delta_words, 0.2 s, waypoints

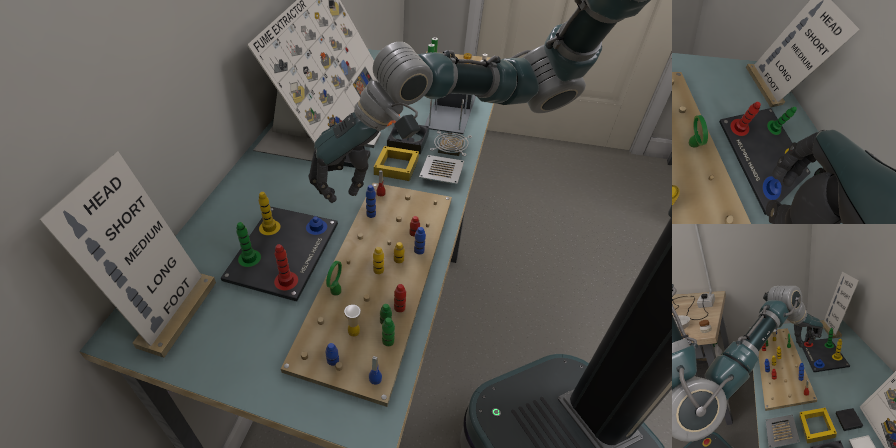R -26 543 645, -1 100 0, -99 -1 -17, 22, tips 15 28 124, 24 65 125, 6 65 125, -10 40 66, -21 39 59. Base. Camera 1487, -5 69 72, 100 7 0

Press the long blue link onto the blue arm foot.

R right 36 down 9 away 37 tipaway 1 cw 5 open 1t500500500i500500500m499500501r500500500l499500500 B500500500
